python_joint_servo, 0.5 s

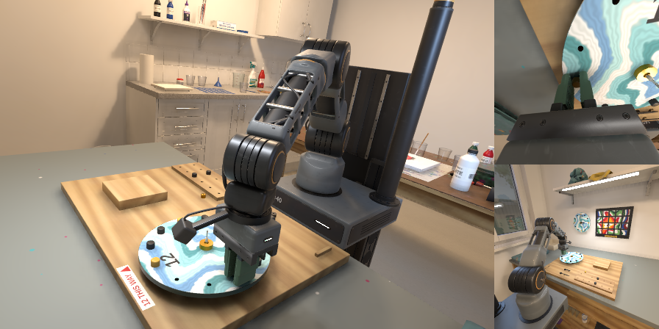R joints -24 44 77 0 59 24, 563 220 63, 0 0 -100, -1 -100 0, 14. Torso joints 486. Base. Camera 857 517 393, -64 -69 -33, -75 65 12
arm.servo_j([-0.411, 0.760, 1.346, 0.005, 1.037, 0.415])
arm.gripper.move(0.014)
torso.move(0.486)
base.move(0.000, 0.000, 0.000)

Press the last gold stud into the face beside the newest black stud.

arm.servo_j([-0.411, 0.766, 1.346, 0.005, 1.031, 0.416])
arm.gripper.move(0.026)
